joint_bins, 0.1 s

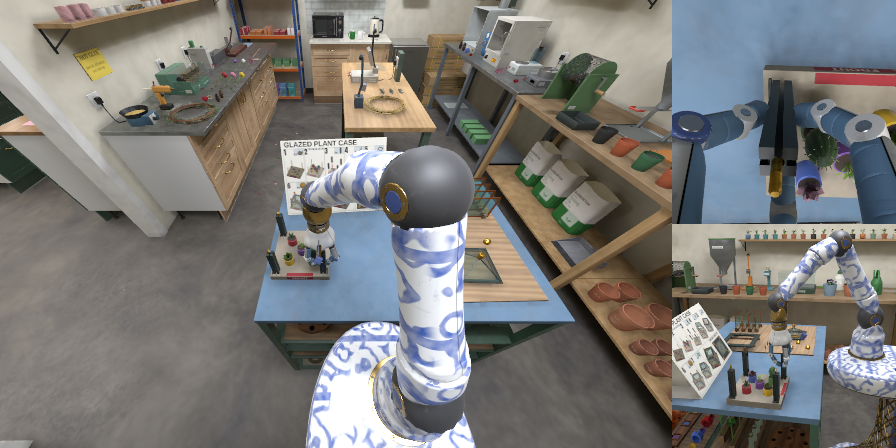R joints -16 22 15 113 -6 50 -28, 408 196 993, -6 -1 -100, 47 88 -4, 15, tips 0 -21 146, 14 7 146, -10 5 146. Torso joints 583. Base. Head 0 49. Camera 18 151 1605, 66 0 -75, 0 -100 0

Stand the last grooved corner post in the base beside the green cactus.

128 128 128 128 128 128 128 4 128 125 129 130 130 129 126 129 129 128 128 128 128 128 128
